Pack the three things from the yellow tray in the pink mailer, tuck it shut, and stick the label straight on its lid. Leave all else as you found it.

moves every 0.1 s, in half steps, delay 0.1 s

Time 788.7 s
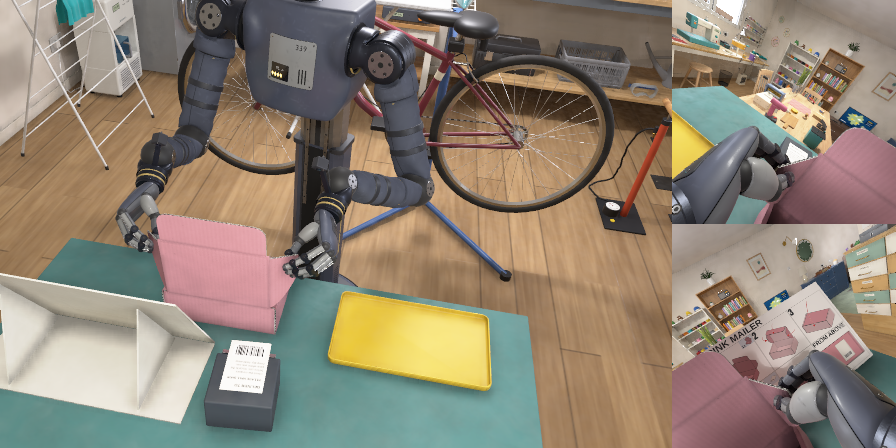C538 R424696479552543426418499442000t516540624i521554625m505553625r488551621l472551609e421712601 L491696467426542448443500582000t515461624i520447626m504448625r488449621l472451609e564713563

R530504502502534499500e570508496 L475504514502466499500e430514508
R527504499500532500500e562504492 L475504510502468499500e441508495
R526504498500530500500i499491496r500499500e548500491 L475504507501470502500e451502485
R523504497502528499500e536496488 L476504508501474502500t501484494m500503498l501501500e461498479
R522504499502522499500e522494486 L478504507502478499500e469496476
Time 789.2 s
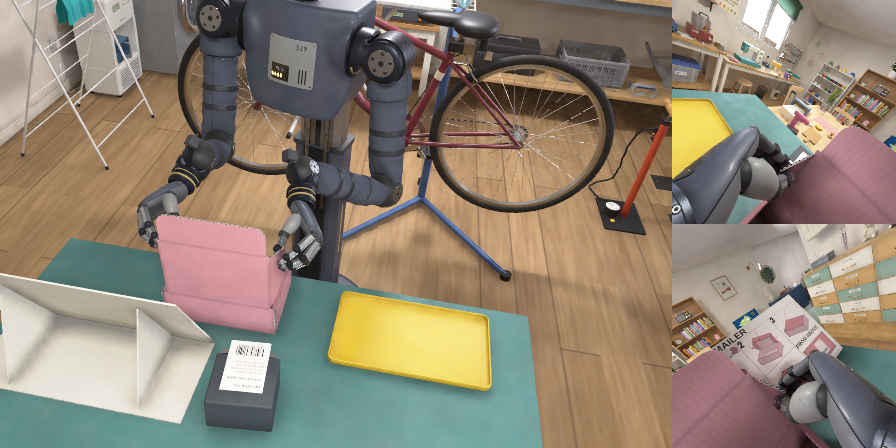C538 R429696480527542413405499470000t516540624i521554625m505553625r488550620l472551609e437714601 L487696470445542427420500560000t516461624i520447626m504449625r488450621l472451609e546717565

R520506500502518499500e509496488 L480506507502482499500e476494475
R515508506500512500500e498498497 L487508513503490500500e494496482
R513512513e487504510 L493512518503498500500e511498491
R510516520502498499500e475506517 L498518524e525498493
R510522525e466506521 L499522528e532496496
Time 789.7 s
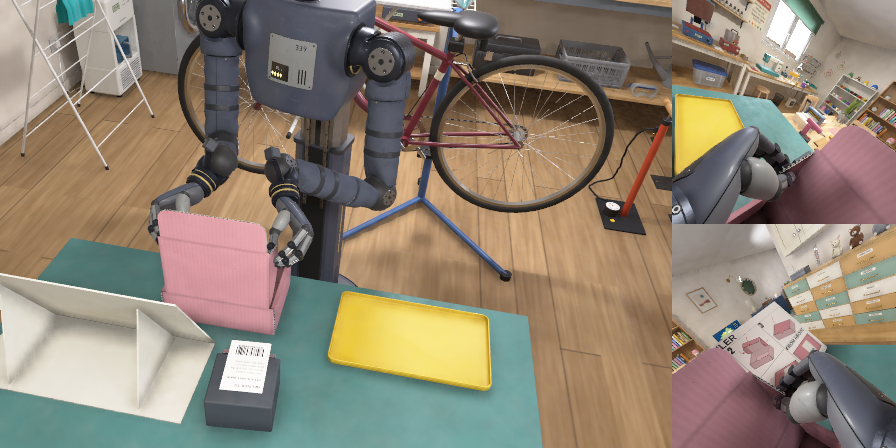C538 R431697482513541410401499485000t516540624i520555625m505553625r487550621l472551609e439714600 L485697472456541420412500548000t516461624i520446626m504448625r488450621l473452609e543716560

R511528527e461506525 L499528528e528500506
R510532525e461504525 L500534530t500484494i500512495e520504520
R510536525e460502523 L499538528e517504525
R509538521e460500520 L498540524e515504523
R508538517e462498516 L497540520
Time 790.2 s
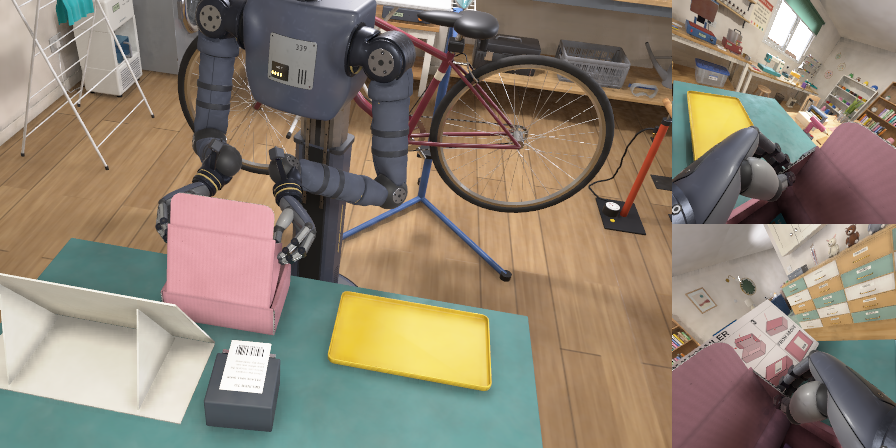C538 R433703490513541410401499485000t516541624i520555625m505554626r487550621l472551609e429715607 L486702481456541420412500548000t516461624i521446626m504448625r488450621l473452609e550716563

R508540514t499516494m500493497e463496514 L498542517e504506532
R507538510e476498511 L499540511e503506533
R505532506 L496534508e503502520
R505522504 L496524505
L497514502t499485494i499511495r500502499
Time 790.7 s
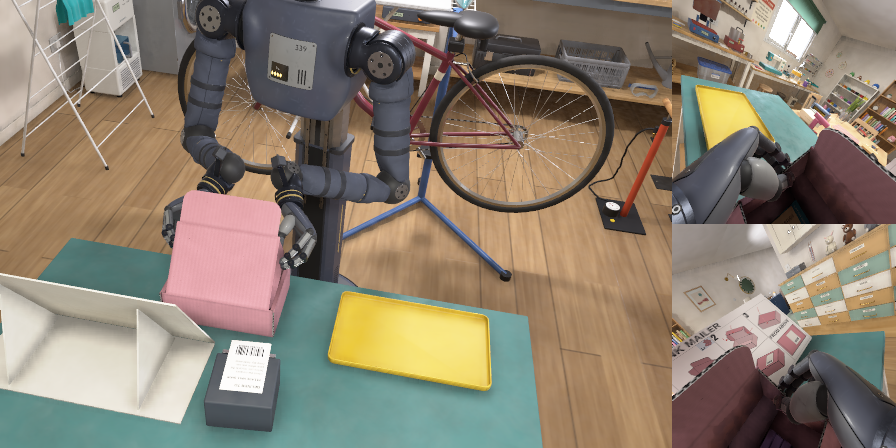C538 R434711495514541410401500485000t516541624i520555625m504554626r488550620l472551609e421715612 L487710485456541420412500548000t516461624i521446626m504447625r488449621l473452609e553717570

hold
hold
Lt499491497i499507498m500502499r500501500
L497504502t500499500i500501500m500501500r500499500
L499496511t500501500i500499500m500499500r500498500l500499500
L500486520t500503500i500498500m500497500r500497500l500497500
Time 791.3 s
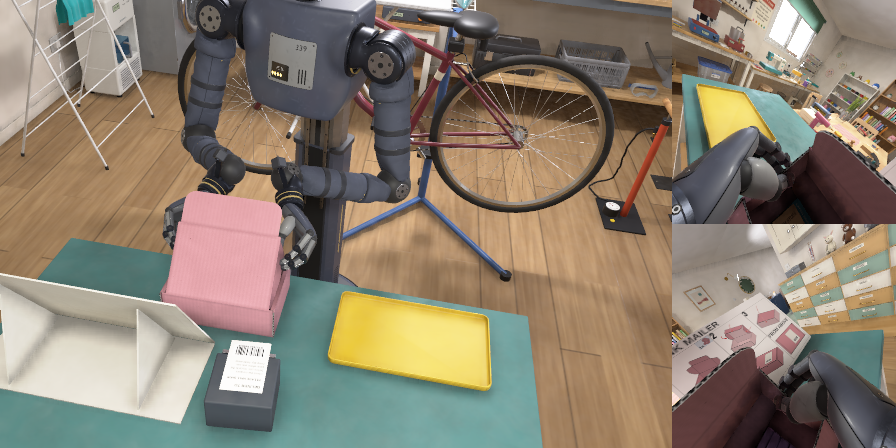C538 R434711495514541410401500485000t515541624i520555625m504554626r488550620l472551609e421715612 L487711486456541420412500548000t516461624i522446626m503447625r488449621l473452609e553717570

L506474531t500504499i500497499m500496499r500496500l499496500
L516468533t500507500i500493499m500492500r500492500l500491500
L536474518509510498500t500515500i499486499m500488499r500482500l499481501e544492501
L558482496518522497500t500522501i499483500m500478500r500479501l499475501e577482486
L561484478522528499500t500526500i499478500m500476500r500476501l500473501e588472473
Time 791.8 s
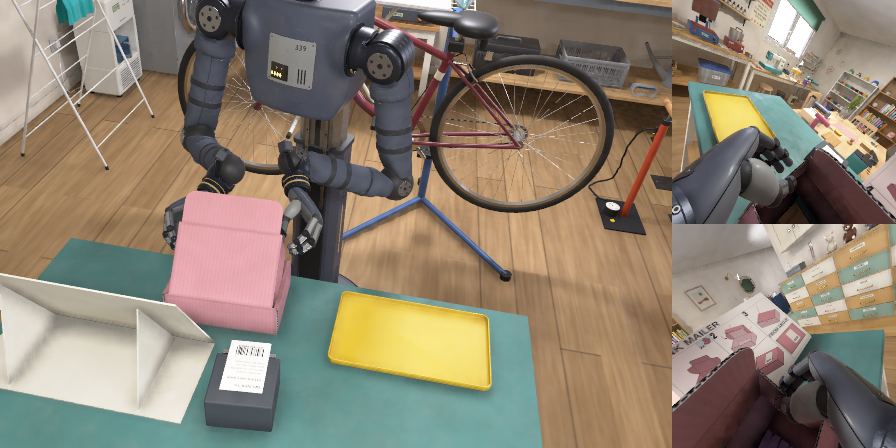C538 R434711495514541410401500485000t515541624i520555625m504554626r488550621l472551609e421715612 L491705493454544423414499551017t516469624i522437625m503438625r488440621l472442609e558716573

L551484468522528499500t499528500i500473500m501473501r500475501l498473497e581466461
L530482464520530497500t500523500i500472500m501473500r500475501l500478495
L509484463522530496500i500482500m500480500r500479499l502487495
L496484462523528497500t500510498r500486499l502489495
L490484460523528497500i500497499l501493496
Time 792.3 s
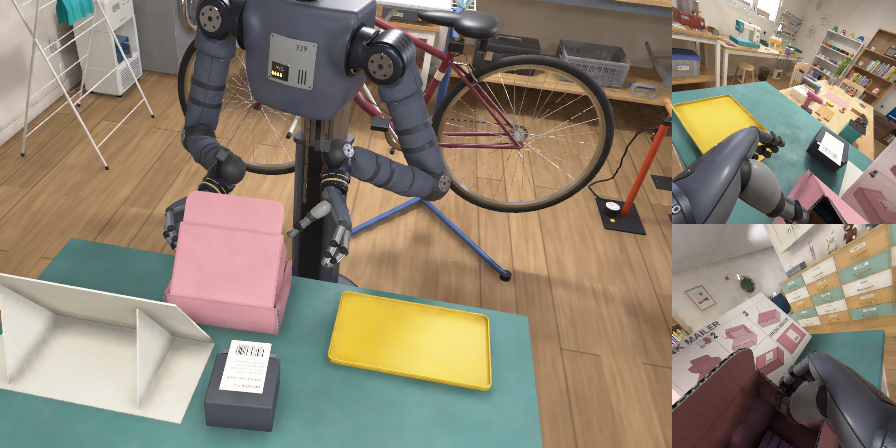C538 R434711495514541410401500484000t515541624i520555625m504554626r488550621l472551609e421715612 L501701485437559449431488572093t515507625i521398625m504399626r488401623l471403606e577708562

Rt500515494i500491497m500493496 L485484458523530497500m500499500
L480486455523530497500t500501500
L476486455522528499500e491468429
L472486461522528499500
L470490465522530499500
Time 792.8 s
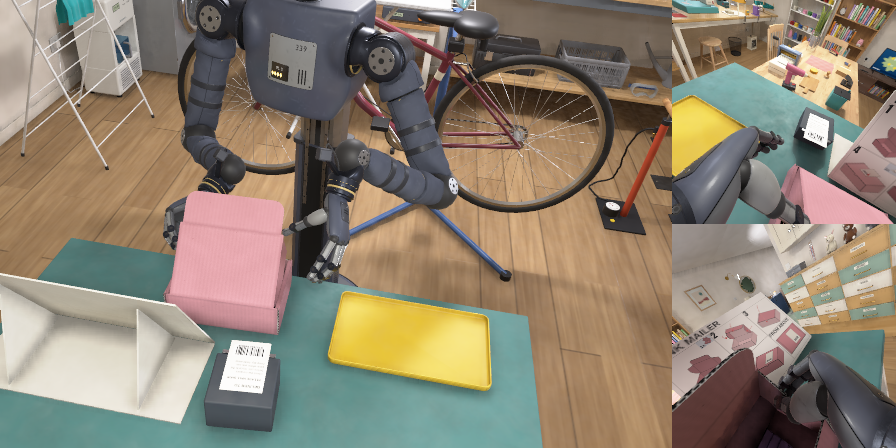C538 R434711495514541410401500484000t516540624i521555625m504553626r487550621l472551609e421715612 L496697475429568481452473583096t515512623i521395625m504395626r488394622l473399604e576700543

L466496466522530499500
L457500467522528499500
L447504470520528497500
L439510479520530497500
L433516486523528497500
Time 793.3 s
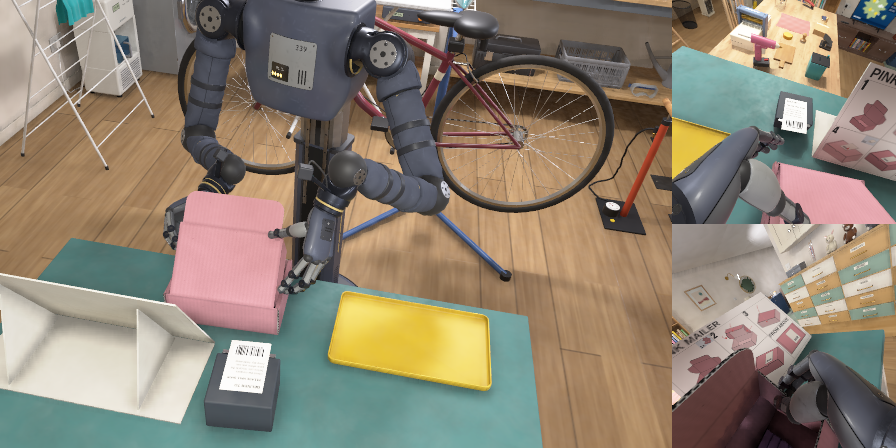C538 R434711495514541410401500484000t516540624i521555625m504553626r487550621l472551609e421715612 L485696467430569516476456586096t515511623i521395625m504395626r488394622l473399604e566693527

L430520488522528499500
L430522488520528497500
L431522490520528497500
L433522491520528497500
L438524492520528497500
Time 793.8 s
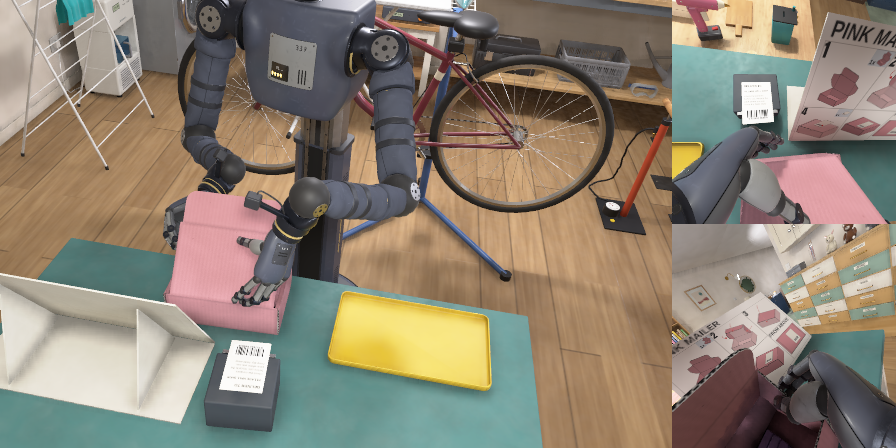C538 R434711495514541410401500484000t516540624i521555625m504553626r487550621l472551609e421715612 L468700465439565546496440580096t515511623i521395625m504395626r488394622l473399604e546686516

L446524496519526498500
L460522503512516499500
Rt499515494i500492497r501498499 L470522508504506499500
L481524512
L488526517500498500500
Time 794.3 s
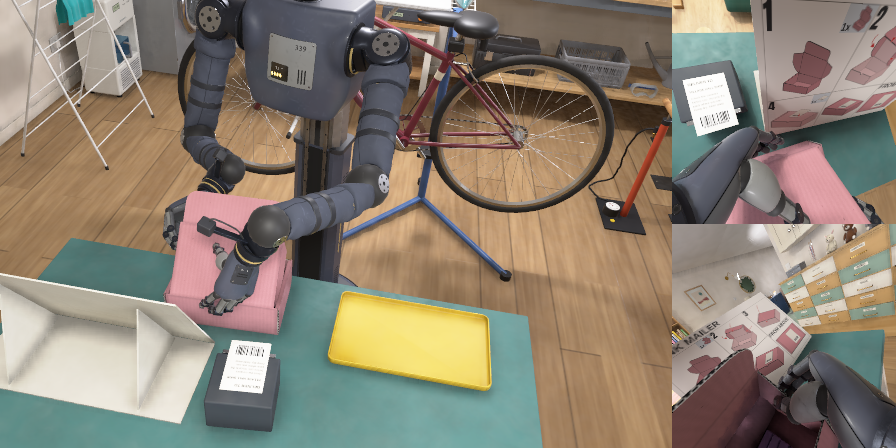C538 R434711495514541410401500484000t515540624i521554625m504553626r488550620l472551609e421715612 L453707466453556568511427568096t515511623i521395625m504395626r488394622l473399604e529679511

L492526519
L493524518
L497516512
hold
hold
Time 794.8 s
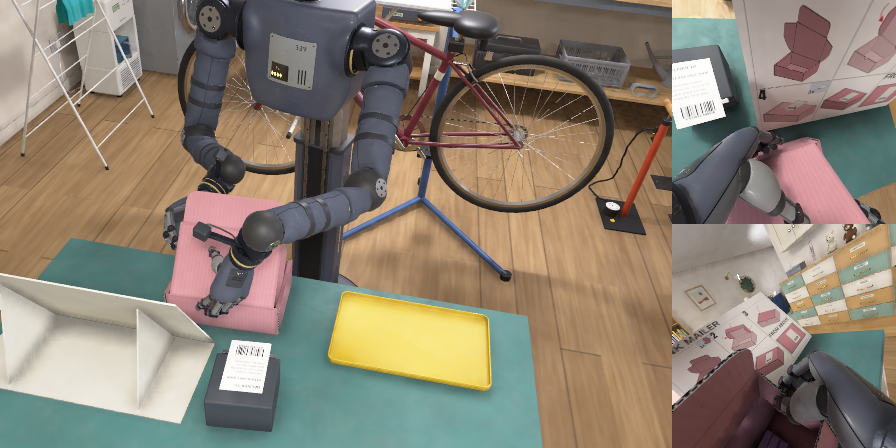C538 R434711495514541410401500484000t516540624i521554625m504553625r488550620l472551609e421715612 L451713471453556568511427568096t515511623i521395625m504395626r488394622l473399604e529683514

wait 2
R502504499t499511496i499495498m500495498r500499500
R501502502t500504499i500498499m500498499
R503492510t500499500i500501500m500501500r500501500l500501500
R503482523t500498500i500502500m500502500r500502500l500503500
R501470534t500497500i500504500m500504500r500504500l500504500e480496513
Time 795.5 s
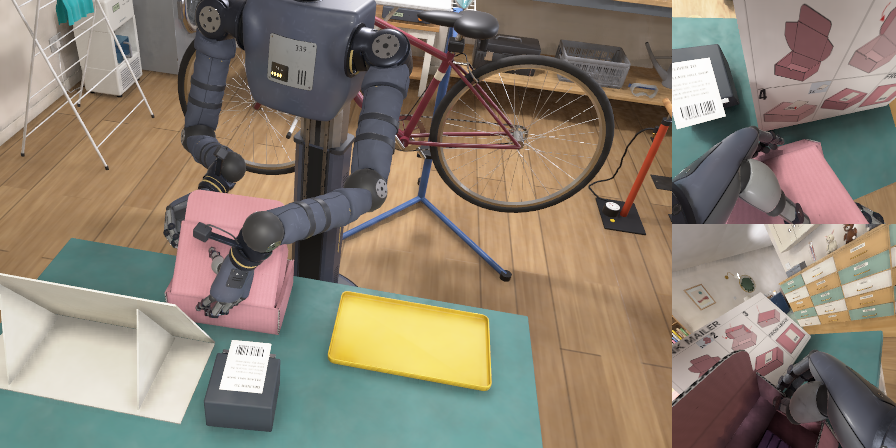C538 R434710497514542410401500484002t516538625i521556625m504554626r488551621l472551609e421716613 L451713470453556568511427568096t515511623i521395625m504395626r488394622l473399604e530683514

R498464540500500503500t500496500i500504500m500504500r500505500l500505500e473494514
R493464533501494514500t499488499i500511500m500511499r500514501l500512500
R490468523502488526500t499487499i500509500m500511500
R487468515502484532500t499491500m500508500l500512500
R485468514501484534500t500497500r499505500
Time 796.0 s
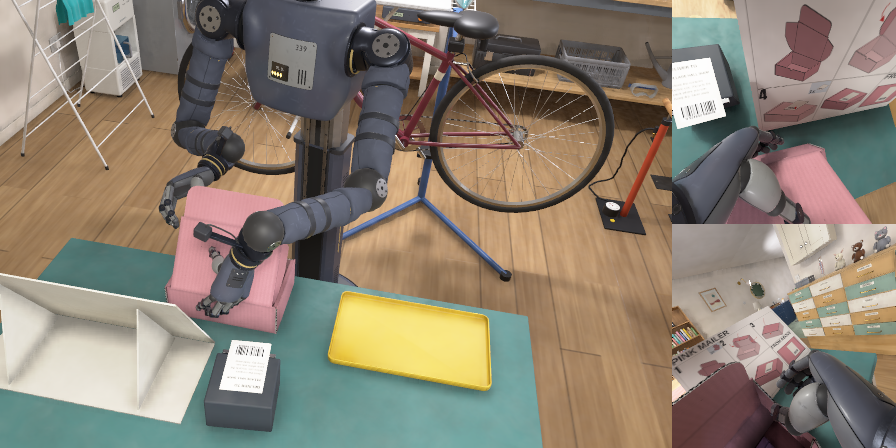C538 R433701505514545412403487478025t515526624i521566625m504566625r488565621l472564609e414714617 L451713470453556568511427568096t515511623i521395625m504395626r488394622l473399604e530683514

R487470515501484534500t500501500e443478508
R488470514501484534500t500502500
R494468512500484533500
R501468512502484532500
R507468510503484533500 L500500500t499500500
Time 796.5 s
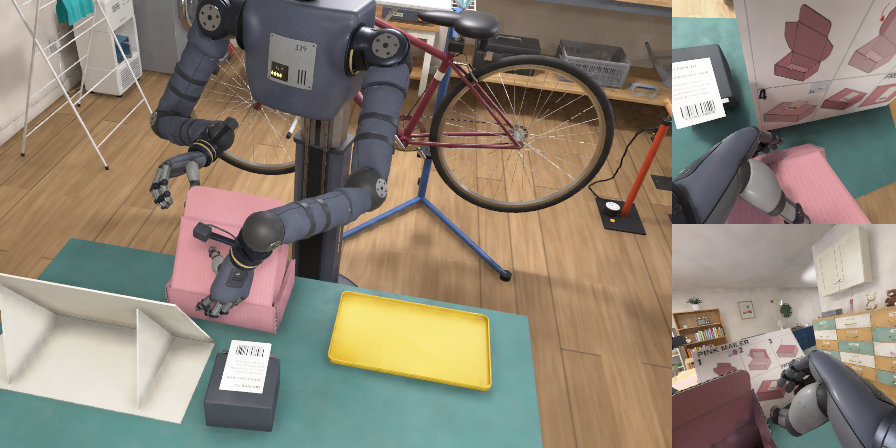C538 R430693509511550414417457464026t515526624i521567625m504567625r487568621l472569609e400708619 L451713470453556568511427568096t515511623i521395625m504395626r488394622l473399604e530683514

R510470507501484534500
R512470506501484534500e461474489
R518470507501484534500
R521470504503484533500
R527472502503484533500
